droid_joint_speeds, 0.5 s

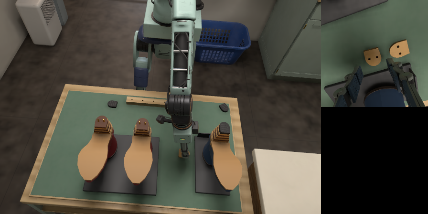R joints -8 55 -2 78 18 47 86, 621 117 74, 0 19 -98, -100 3 0, 53. Torso joints 413. Base. Camera 1050 5 932, -58 0 -82, -7 100 5

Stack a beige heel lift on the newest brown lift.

[0.02, 0.11, 0.01, -0.03, 0.01, -0.07, -0.04, 0.62, 0.000, 0.000, 0.000, 0.000]
